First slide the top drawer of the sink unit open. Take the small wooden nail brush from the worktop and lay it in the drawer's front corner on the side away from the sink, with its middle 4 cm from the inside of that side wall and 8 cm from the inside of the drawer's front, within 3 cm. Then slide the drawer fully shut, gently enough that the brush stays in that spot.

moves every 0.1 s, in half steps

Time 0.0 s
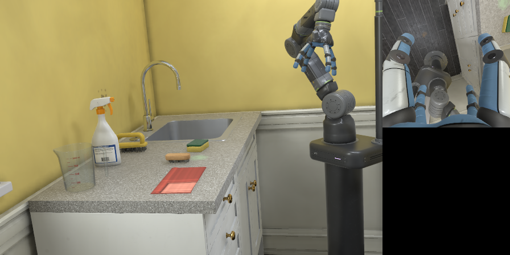C512 R618549691475596487471505596150t500414647i586500647m500586647r414500647e624529781

hold
R497504497499502503500t500506500i494500500m500494500r506500500
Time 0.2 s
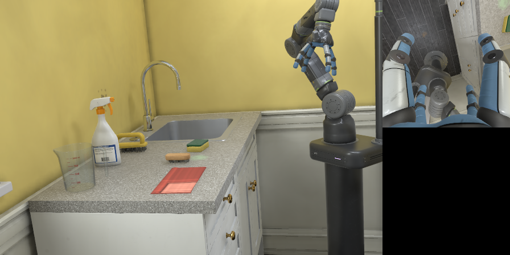C512 R618549691475596487471505596150t500414647i585500647m500585647r415500647e624529781

R491512493496506506500t500512500i489500500m500489500r511500500
R482522488493512509500t500511500i489500500m500489500r511500500
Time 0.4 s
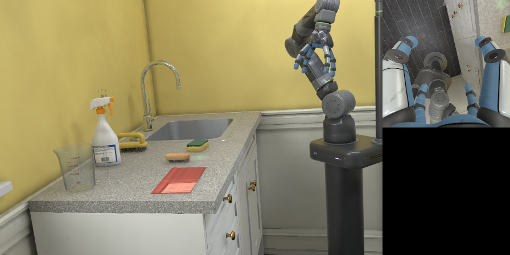C512 R616550691472595486473506596139t500423647i577500647m500577647r423500647e624529782

R473532483490518513500t500509499i490500499m500490499r510500499
R466542475486524519500t500506500i489500500m500489500r511500500
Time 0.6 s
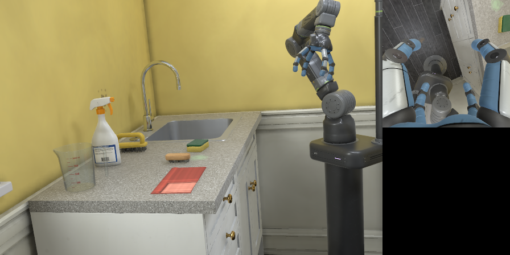C512 R614553689467593485479508597127t500428647i571500647m500571647r429500647e625529782

R461550471485528521500t500505500i489500500m500489500r511500500
R458556468484530524500t500505500i488500500m500488500r512500500
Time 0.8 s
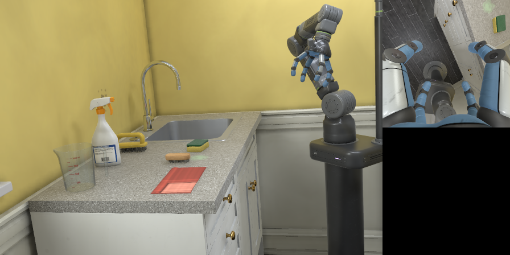C512 R609558686459590484488512599118t500431647i565500647m500565647r435500647e627528783

R455558467482530525500t500507500i489500500m500489500r511500500e522488495
R453558466482530525500t500508500i489500500m500489500r511500500e523486488
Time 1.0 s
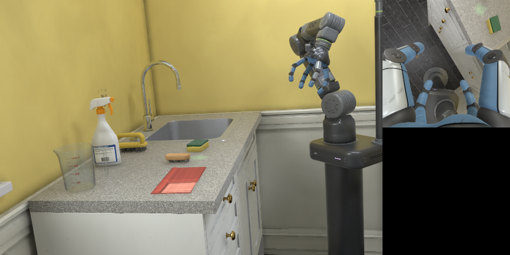C512 R605564683450585484497516599107t500435647i558500647m500558647r442500647e629527783

R452560464482530525500t500508500i488500500m500488500r512500500e527480478
R449562463484530524500t500508500i488500500m500488500r512500500
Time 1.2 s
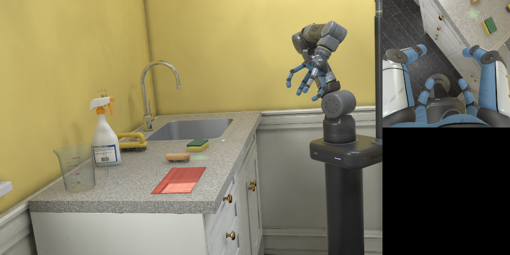C512 R600569679442580485505522597095t500441647i551500647m500551647r449500647e632525781

R447566462484530524500t500509500i488500500m500488500r512500500
R444568461484530524500t500509500i488500500m500488500r512500500
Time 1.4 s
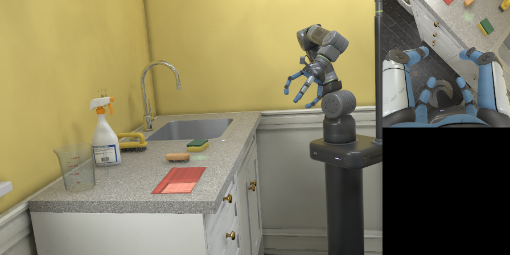C512 R594575676435575488513527595082t500446647i544500647m500544647r456500647e636522776

R443572457484530524500t500510500i495500500m500495500r505500500
R442572455484528524500t500512500i494500500m500494500r506500500
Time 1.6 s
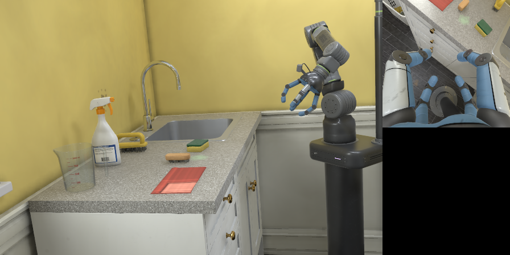C512 R589582672428569491520533592072t500452647i540500647m500540647r460500647e642519769

R443572457486526523500t500512500
R443570459485526521500t500502499i495500499m500495499r505500499
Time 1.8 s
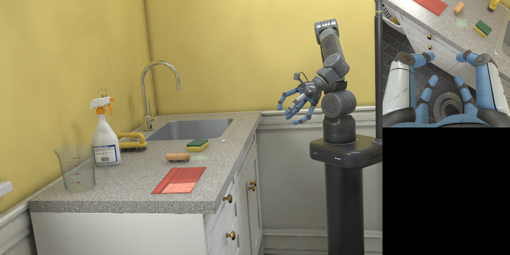C512 R583588668422563495525538589062t500460647i537500647m500537647r463500647e650516758

R443568457487524521500t500509497i484500495m500484495r516500495
R443568457488524518500t500504500i499500500m500499500r501500500e575524353
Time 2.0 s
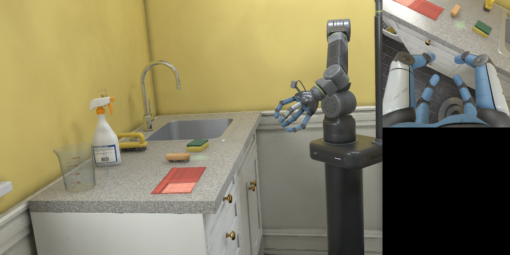C512 R578595665418557499529544585052t500462645i530500645m500530645r470500645e658516744

R439572454488522518500t500507499i492500498m500492498r508500498e547540350
R433580450487524516500t500500501i507500502m500507502r493500502e526558346
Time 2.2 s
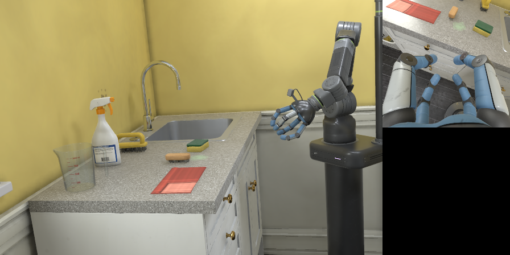C512 R573599662416554502533547582050t500465646i531500645m500531645r469500645e664520730

R430586447489524515500t500499501
R427588446489522515500
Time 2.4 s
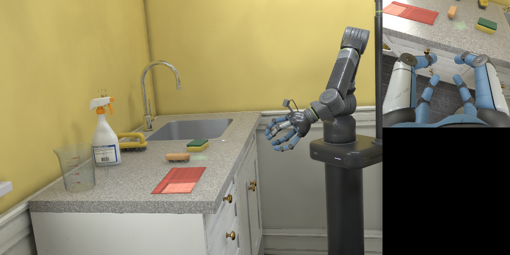C512 R565609656413549509538553576054t500464646i534500646m500534646r466500646e665527715

R428586448490520513500
R429586445489518511500
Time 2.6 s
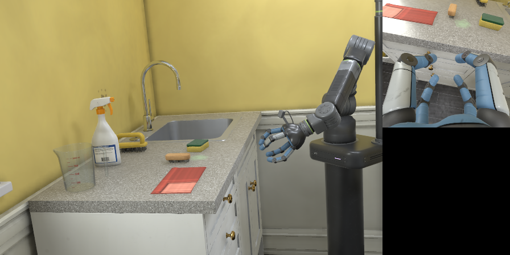C512 R558617651412545513540557572056t500464647i536500646m500536646r464500646e664536702

R429584445491516508500
R429586445492514506500
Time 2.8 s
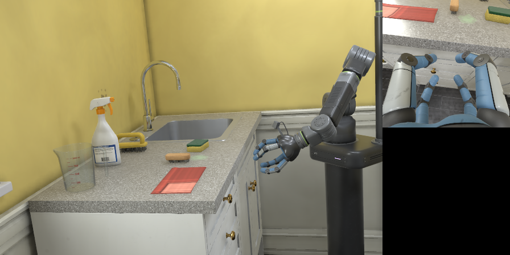C512 R552623647411544516542559569056t500464647i536500646m500536646r464500646e661545692

R430584447493512505500
R432584448494510502500
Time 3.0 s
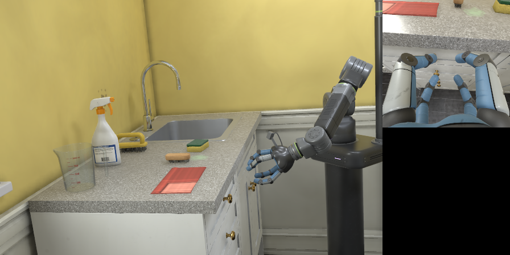C512 R546631643412542520544561565056t500464647i536500646m500536646r464500646e655555686

R440576451494506502500
R448564459496506502500
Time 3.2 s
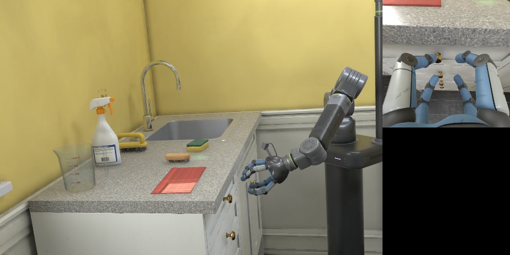C512 R538640637412542522546563563056t500464647i536500646m500536646r464500646e648564681

R461546469496504502500e462568481
R472532479e473548488
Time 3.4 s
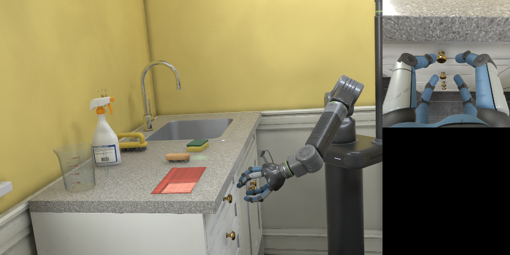C512 R535644635412542523547564562056t500464647i536500646m500536646r464500646e644572679

R484518487e487528495
R491510493
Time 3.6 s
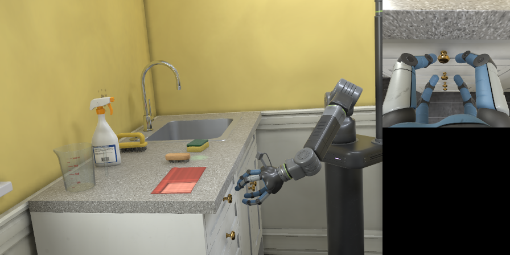C512 R533646634412542523547564561056t500464647i536500646m500536646r464500646e642575679

hold
hold
hold
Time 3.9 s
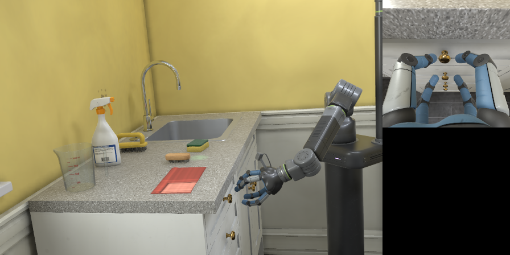C512 R533646633412542523546564561056t500464647i536500646m500536646r464500646e642576679

R487510499t500504500i497500500m500497500r503500500
R471518499t500505500i496500500m500496500r504500500
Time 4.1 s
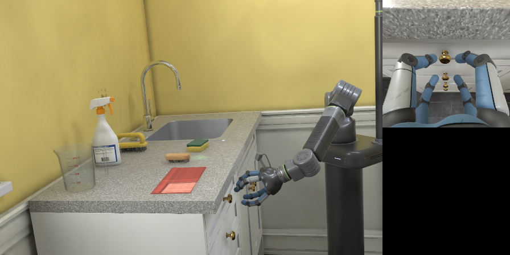C512 R532647633412542523546564561053t500466647i535500646m500535646r465500646e641576679

R451526503t500505500i496500500m500496500r504500500
R443524505t500505500i496500500m500496500r504500500
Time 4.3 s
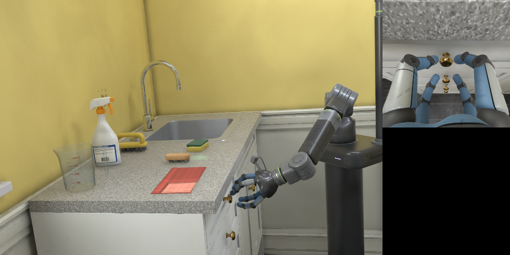C512 R527650634412542523546564561048t500469647i532500646m500532646r468500646e638579679

R449520507t500505500i496500500m500496500r504500500
R463510505t500505500i496500500m500496500r504500500
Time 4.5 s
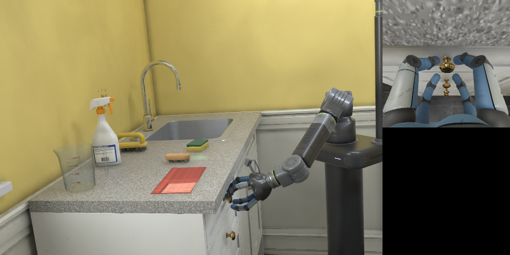C512 R522652634412542523547564561042t500472647i530500646m500530646r470500646e634583679

R480502504t500505500i496500500m500496500r504500500
Rt500505500i496500500m500496500r504500500
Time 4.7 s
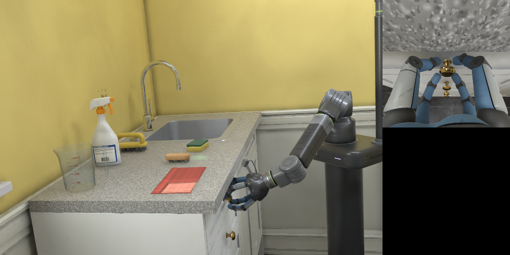C512 R521652635412542523546564561038t500474647i528500646m500528646r472500646e632584680

R500500500t500505500i496500500m500496500r504500500
Rt500505500i496500500m500495500r504500500
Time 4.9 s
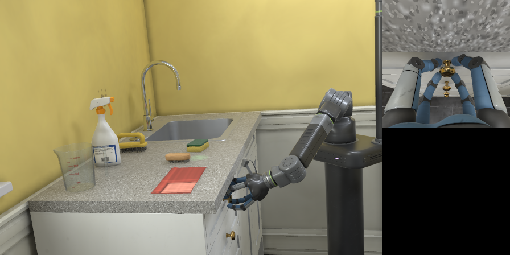C512 R521652635412542523546564561032t500478647i525500646m500526647r475500646e632584680

Rt500505500i495500500m500501500r505500500
Rt500505500m500501500
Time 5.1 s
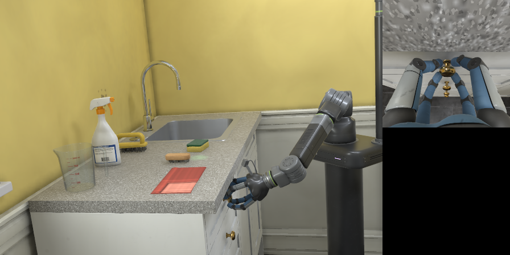C512 R521652635412542522546564561031t500480647i523500647m500527647r477500647e632584680

Rt500500499i495500500r505500500
Rt500502499i498500499m500497499r501500499
Rt500512494i484500492m500481492r516500492
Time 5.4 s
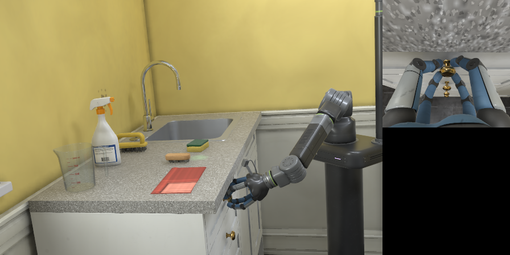C512 R521652635412542522546564561030t500480647i522500647m500527647r478500647e632584680

Rt500523487i471500482m500468483r529500482
Rt500528482i463500474m500461475r537500474
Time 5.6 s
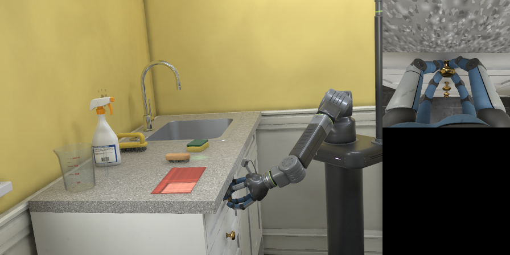C512 R520652635412542522546564561025t500483646i518499645m500524646r480499645e632584680

Ri466501476m500463476
Ri469502479r535501476
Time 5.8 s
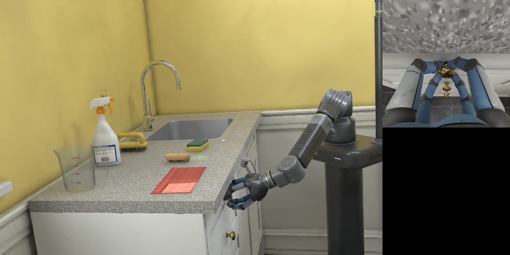C512 R520652635412543522547564561023t500484645i516498644m501523645r481499644e631584680

Rt500525484i471503480
R517496495m499464477
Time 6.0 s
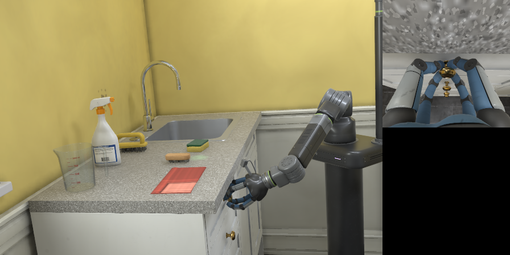C512 R520652635412543522547564561023t500484645i516498644m501523645r481499644e631584680

R531498491
R555498485
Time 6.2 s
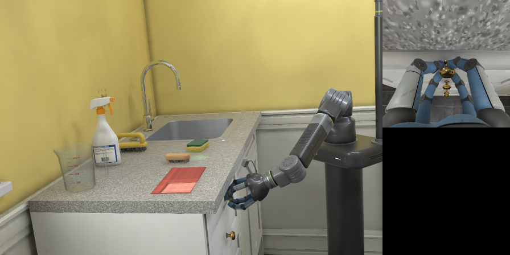C512 R521652635412543522547564561024t500484645i516498644m501523645r481499644e632583680

R576498481i471504480m498464478
R602496474i469503478m499464477e570480486
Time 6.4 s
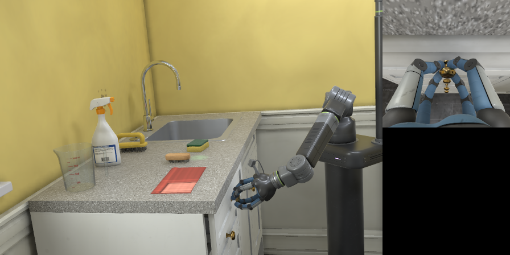C512 R527652633412543522547564561023t500484645i516498644m501523645r481499644e636581679

R612496472e574480486
R622498470501502502500e576482489
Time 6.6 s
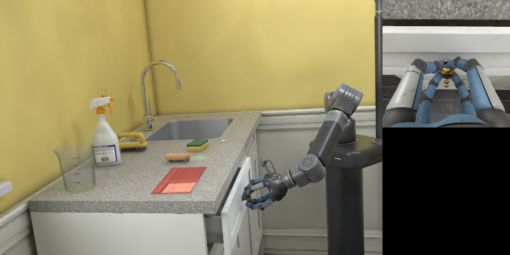C512 R539652630413543522547564561023t500484645i515498644m501523645r481499644e642579678

R627498468e575484492
R632498468
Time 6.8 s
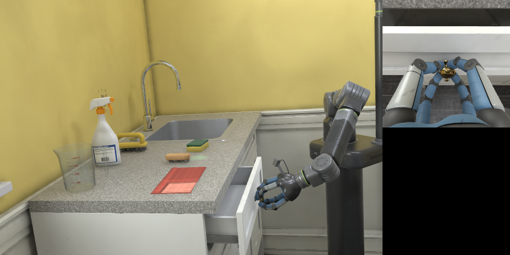C512 R550652627413543523547564561023t500484645i515498644m501523645r481499644e648578677

R632496468
R632496468
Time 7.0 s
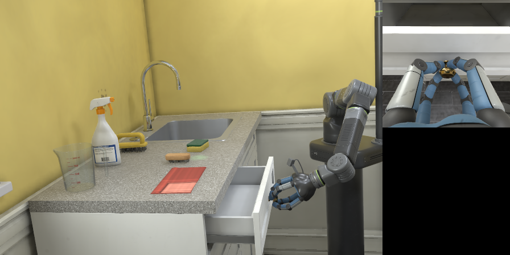C512 R559652625413543523547564561023t500484645i515498644m501523645r481499644e655576677

R628498469
R620498471
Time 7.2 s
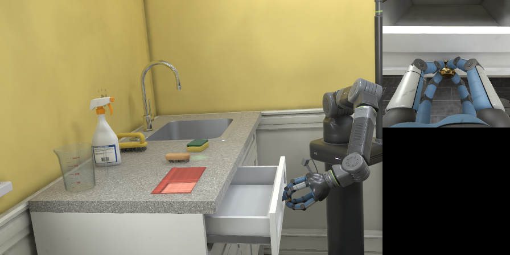C512 R573652621413543523547564561023t500484645i515498644m501523645r481499644e660576677

R608498474
R591498479e546510500
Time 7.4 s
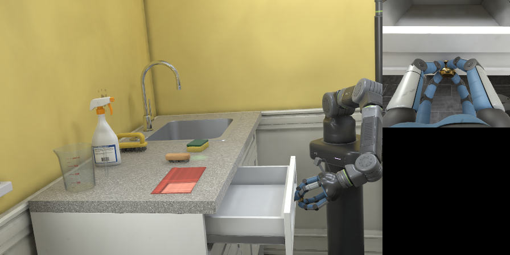C512 R582652619413543523547564561023t500484645i515498644m501523645r481499644e664576677

R573496482
R554498488
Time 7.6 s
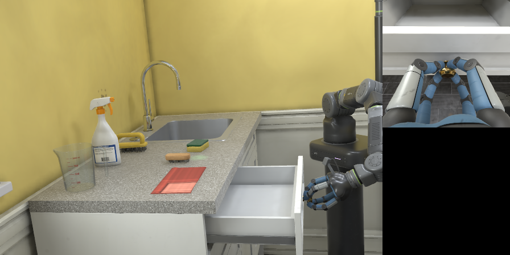C512 R587652617413543523547564561023t500485645i515498644m501523645r481500644e667577677

R537498491
R522498495
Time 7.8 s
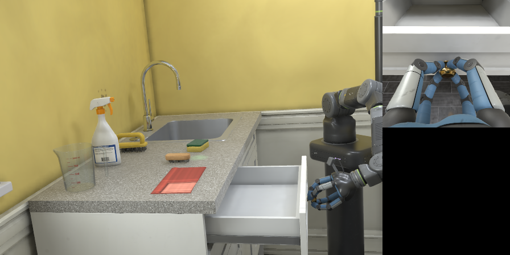C512 R591652616413543523548564561023t500485645i515498644m501523645r481500644e669577677

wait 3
R506496499t500513493i483501490m499479490r519500490
Rt500499500i499500500m500499500r501500500
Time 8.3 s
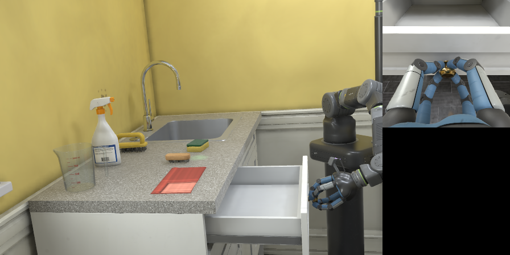C512 R592652616413543523548564561023t500484645i515498644m501523645r481499644e669577677

R508496499i501500500m500501500r499500500
R510494498t500499500m500501500r499500500
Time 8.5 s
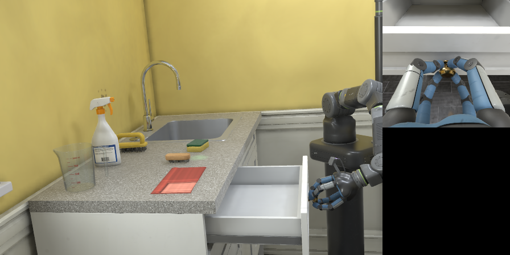C512 R592652616413543523547564561027t500482646i518497645m501525646r478499645e669577677

R517488495t500499499i501501499m500501499r499500499
R527480493t500499499i501501499m500501499r499500499
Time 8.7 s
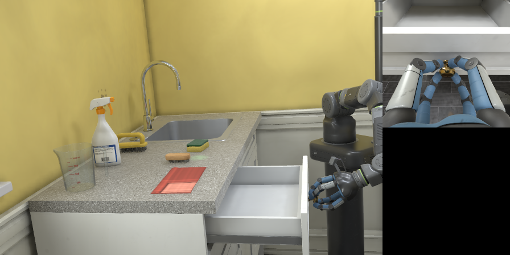C512 R593651616413543523547564561030t500481646i520497646m500527646r477499646e669577677

R535456491t500489500i509502500m500508500r492501500
R534432492t500481500i517503500m500515500r485501500
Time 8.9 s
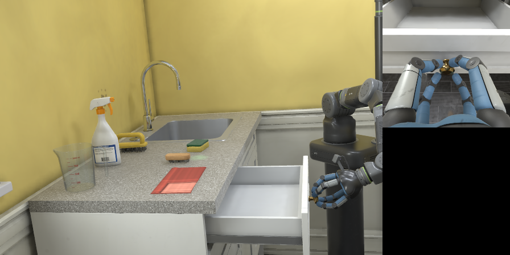C512 R596648615412542523547564561036t500478645i521498645m500530646r474499645e671576677

R521404498499500498500t500479501i522502501m500520500r480501501
R505390502t500482501i520501501m500518501r481500501e505432526
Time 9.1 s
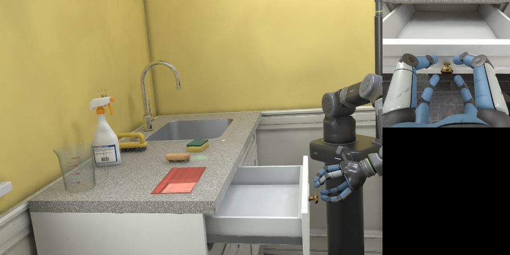C512 R598640615412543523547564561061t500463646i534500646m501541646r463500646e672570679

R490380507498500496500m500510500r490500500e500428530
R473384514m500502500r496500500
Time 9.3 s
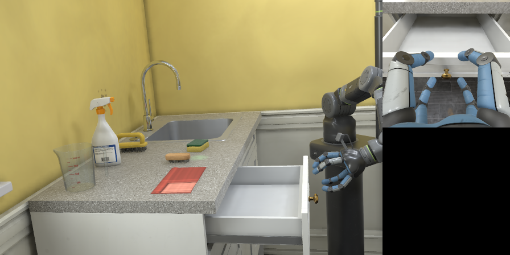C512 R598629615413544522548564561079t500455647i544500646m501550647r454500646e672563682

R449398524498500496500m500498500
R427416533
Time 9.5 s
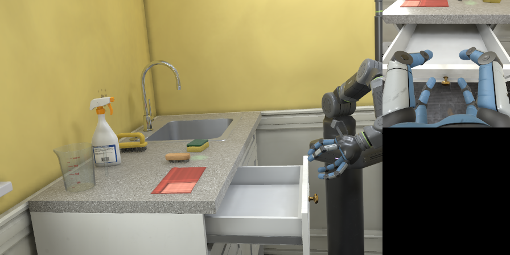C512 R594619617413545522548563561080t500453647i546500646m501549646r453500646e670557685

R407440542500502496500i501500500
R395458545500502496500
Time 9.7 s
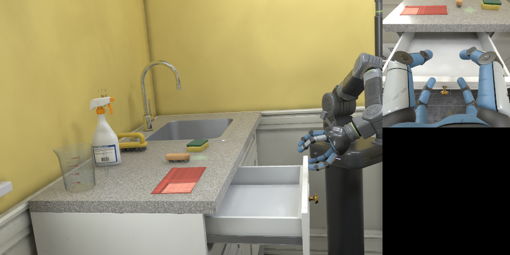C512 R586612621414546522549563560079t500453647i546500646m501548647r453500646e667552688

R388472548498500496500
R388480548498500496500e460474519
